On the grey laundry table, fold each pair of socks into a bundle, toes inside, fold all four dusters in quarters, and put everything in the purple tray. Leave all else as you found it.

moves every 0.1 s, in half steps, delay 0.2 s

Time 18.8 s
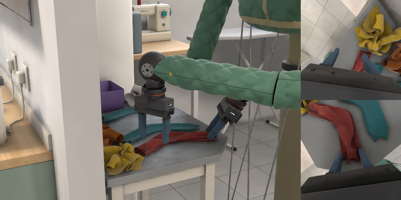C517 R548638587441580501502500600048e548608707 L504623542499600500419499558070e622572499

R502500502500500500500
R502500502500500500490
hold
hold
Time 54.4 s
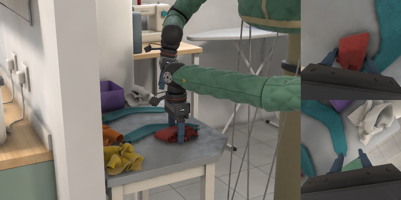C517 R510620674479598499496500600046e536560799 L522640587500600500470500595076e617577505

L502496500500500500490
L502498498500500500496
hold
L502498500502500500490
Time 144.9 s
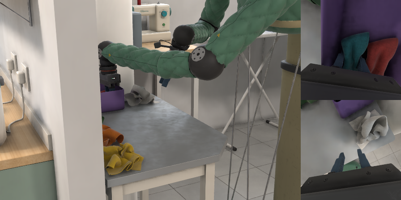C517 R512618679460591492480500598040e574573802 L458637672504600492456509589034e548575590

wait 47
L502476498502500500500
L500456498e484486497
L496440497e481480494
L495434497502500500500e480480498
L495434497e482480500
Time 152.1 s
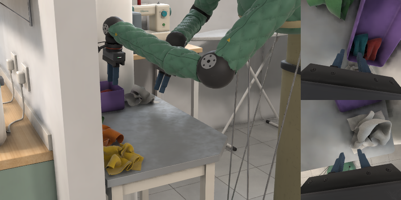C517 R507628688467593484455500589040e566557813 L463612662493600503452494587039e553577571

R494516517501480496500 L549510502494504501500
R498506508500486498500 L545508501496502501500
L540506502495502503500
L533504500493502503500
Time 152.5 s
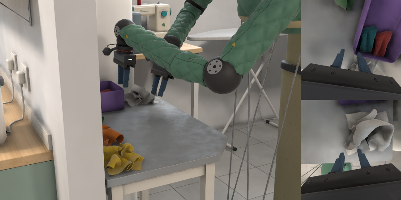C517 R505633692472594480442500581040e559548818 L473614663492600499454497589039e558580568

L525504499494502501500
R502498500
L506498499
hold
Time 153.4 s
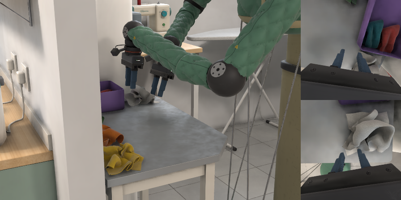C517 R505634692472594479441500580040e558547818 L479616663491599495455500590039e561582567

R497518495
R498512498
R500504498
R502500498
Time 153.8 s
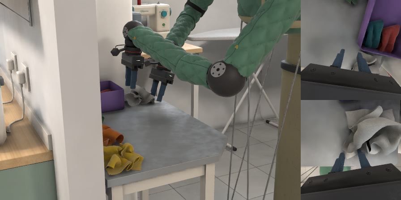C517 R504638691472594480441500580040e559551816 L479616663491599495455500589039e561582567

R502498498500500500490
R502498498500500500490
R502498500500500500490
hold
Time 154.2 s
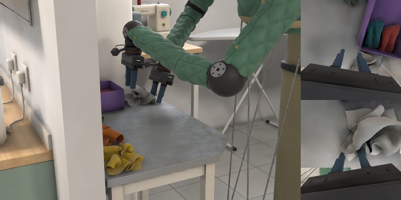C517 R503640691472594479441500580040e559552815 L479616663491599495455500590039e561582567

hold
R502498498500500500494
hold
hold
hold
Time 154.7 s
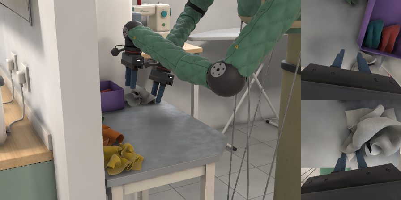C517 R503640691473594479441500580030e559552815 L479616663491599495455500589039e561582567

R502498498502500502493
hold
R504498499500500500500
hold
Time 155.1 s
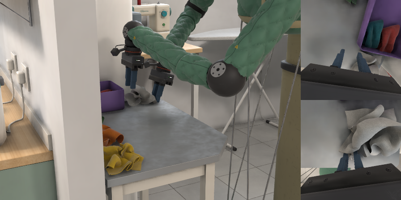C517 R503640691472594480441500580017e560552815 L479616663491599495455500590039e561582567

hold
R502498500500500500494
hold
hold
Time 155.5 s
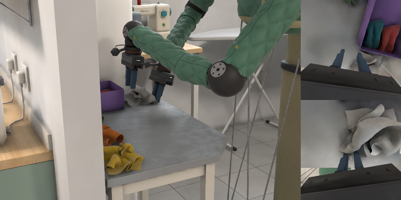C517 R503640691472594480441500580017e560552815 L479616663491599495455500590039e561582567

R502496498500500500496
hold
R502498498500500500504
R502498498500500500495
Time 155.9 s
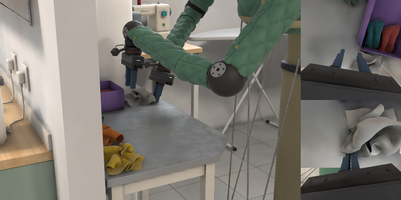C517 R503640691472594480441500580004e560552815 L479616663491599495455500589039e561582567

hold
hold
hold
hold
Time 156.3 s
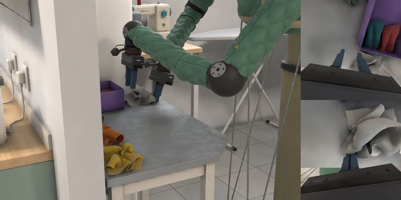C517 R503640691472594480441500580002e560552815 L479616663491599495455500590039e561582567

hold
R510492502497502505500e501490506
R517486506494504509500
R523482507494504511500
R527480508494504511500 L502498500
R527478508494504509500 L502506509500500502500e492494511
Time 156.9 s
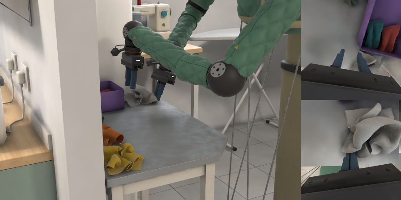C517 R505638692468592478442500582002e561550817 L479616663491599495455500590039e561582567

R525478507494506509500 L502518521499500504500e490496518
R521482506494506511500 L501532535497500504500
R517486506494504511500 L503544547497500504500
L501548553499500506500
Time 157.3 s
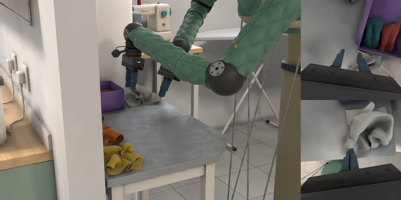C517 R510634694461589475445500584002e568547821 L479619666489599494455500589039e560582568

R504496501 L502550551499500506500
L499542545499500506500
L501532533
L503516517499500504500
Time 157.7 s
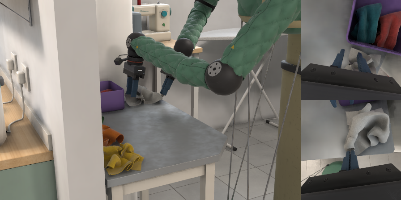C517 R512633694458587473446500584002e572546822 L479628676486599493455500589039e560584577

L503502505
hold
hold
L500506498
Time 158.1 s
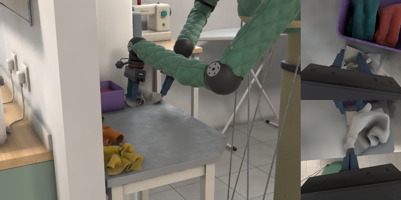C517 R512633694458587473446500584002e572546822 L479633681484598492455500589039e561585582

L498516498
L496522497e494496507
L497524495
L499520496
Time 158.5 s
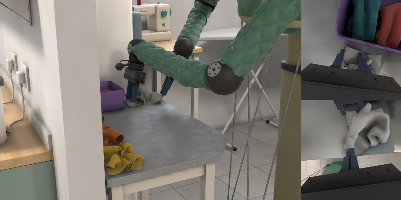C517 R512633694458587473446500584002e572546822 L478636680484598492455500589039e561586582

L500512498
L500504498
hold
L502500498500500500490
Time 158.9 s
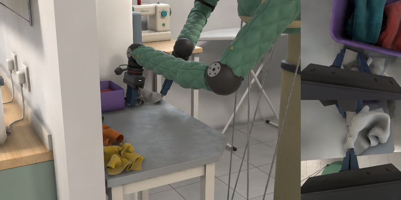C517 R512633694458587473446500584002e572546822 L477640680484598492455500589039e561586582

L502500498500500500490
L502500498500500500490
L502500498500500500497
L502500498498500500495
hold
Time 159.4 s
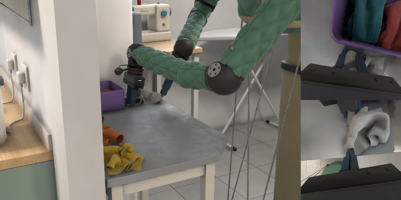C517 R512633694458587473446500584002e572546822 L477640680484598493455500590029e561586582

hold
hold
L503500496500500500493
hold
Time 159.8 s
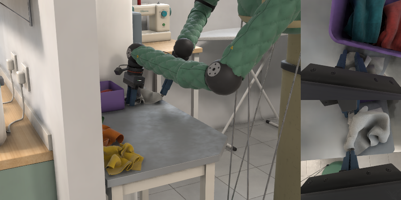C517 R512633694458587473446500584002e572546822 L477640680484598492456500590024e561586582

hold
L502500498500500500493
hold
L502500498500500500495
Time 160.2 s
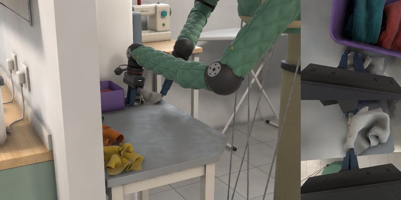C517 R512633694458587473446500584002e572546822 L477640680484598492456500590017e561586582

hold
hold
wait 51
Re511506498
R502498498e536520495
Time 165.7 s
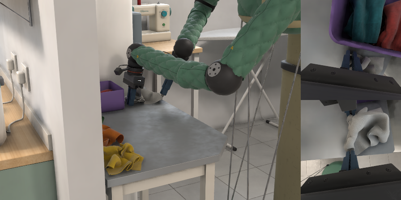C517 R512633694458587473446500584002e572546822 L477640680484598493456500590008e561586582

Re555532489
R502498498500502502500e562536486
Re563536482
Re564536478
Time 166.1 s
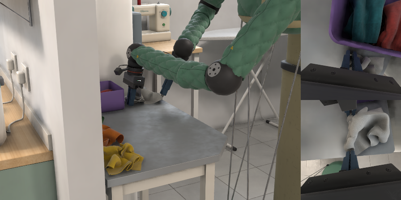C517 R512633694458587473446500584002e579550821 L477640680484598493456500590008e561586582

Re562536476
Re562536474
Re563538470
Re564538466
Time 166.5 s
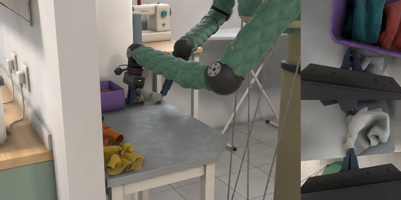C517 R512633694457586473446500584002e594558816 L477640680484598493456500590008e561586582

Re563538462
Re561536459
Re560536455
Re561538451
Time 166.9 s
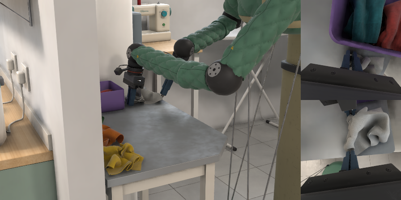C517 R512633694457586473446500584002e608566809 L477640680484598493456500590008e561586582

Re557536448
Re556536446
Re552534443
Re553534439
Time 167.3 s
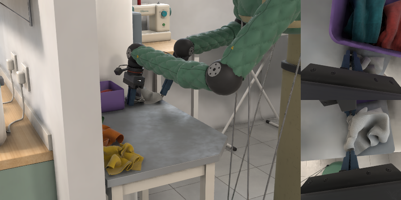C517 R512633694457586473446500584002e622573799 L477640680484598493456500590008e561586582

Re550534437
Re548534434
Re545532431
Re541530427
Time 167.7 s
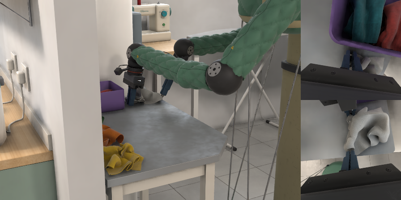C517 R512633694457586473446500584002e635580786 L477640680484598493456500590008e561586582

Re540530422
Re536528424
Re535528419
Re531526417
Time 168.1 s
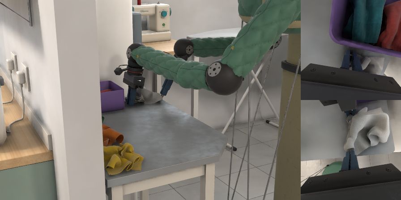C517 R512633694457586473446500584002e645586771 L477640680484598493456500590008e561586582

Re528524414
Re523522419
Re512516443
hold
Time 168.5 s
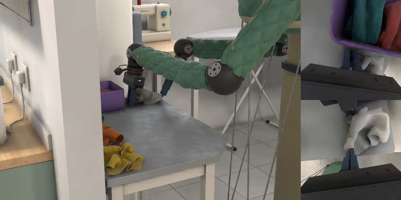C517 R512633694457586473446500584002e653591753 L477640680484598493456500590008e561586582

hold
hold
R501496496 L501500496 B500500499
R496496489500498500500 L497500487500498500500 B498500497
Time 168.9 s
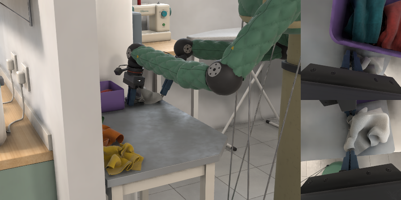C517 R512633694457586473446500584002e656593746 L477640680484598493456500590008e561586583

R489498482500496500500 L491500476500496500500 B495500493
R485498475500496500500 L487500465498494500500 B492500489
R478496465500494500500 L482500456498494500500 B490499486
R473496456500494500500e451530481 L479500447500492500500 B488499483
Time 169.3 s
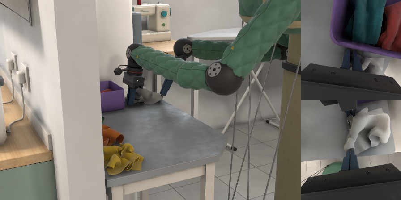C517 R512633694458587473446500584002e655594746 L477640680484599493456500590008e561586582

R470496452500492500500e447530477 L473500443500492500500 B487499480
R470496449500492500500e445530479 L471500439500492502500 B486499479
R467498449500492500500e444530482 L470500437500492502500 B486500479
R466496449500492502500e442530483 L472500436500492500500 B485500478
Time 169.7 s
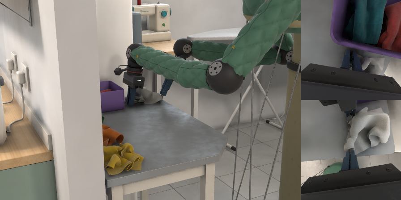C517 R512633694458587473446500584002e655599744 L477640680485599492455500589008e561585583

R469496450500492500500e445526484 L473500439498492500500 B486499479
R474498457500492500500e449522483 L477500446498492500500 B487499481
R477496464500494500500 L479500456500494500500 B489500484
R482496471500496500500 L484500463500494500500 B491500487
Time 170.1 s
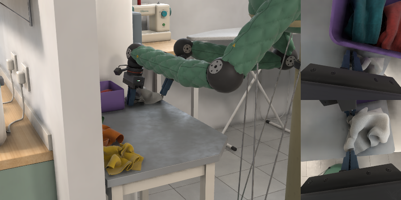C517 R512633694458587473447500584002e655605742 L477640680484598492456500590008e562584584

R487498477500496500500 L489500471 B494500491
R493498488 L495500484500498500500 B497500495
Le494494498
hold
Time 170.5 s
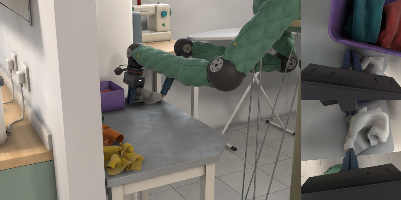C517 R512633695458587474447500585002e655607741 L477640680484598492456500590008e562583584

hold
R504496498
hold
hold
